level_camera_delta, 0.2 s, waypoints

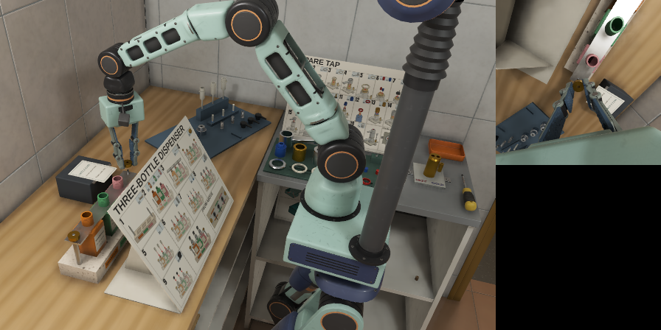R -279 703 1005, -1 100 1, -85 0 -53, 23. Base. Camera 1722, 4 57 82, 100 -7 0

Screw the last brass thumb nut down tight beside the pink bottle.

R501507500500500500490 B500500500
